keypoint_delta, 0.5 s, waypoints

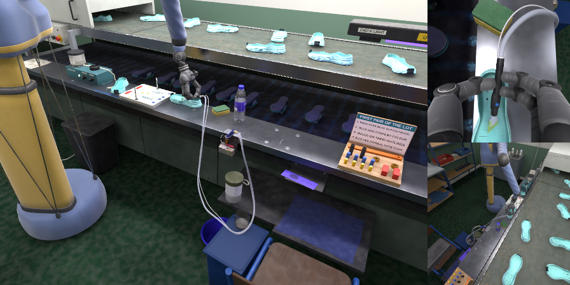R -110 752 1637, 34 92 -22, -56 0 -83, 6, tips 0 -16 159, 15 13 160, -15 12 159. Base. Camera 1562, 0 55 83, 100 -1 0

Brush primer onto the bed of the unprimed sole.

R459501526499500495506500505t500517489i500485491m500485492 B500500500
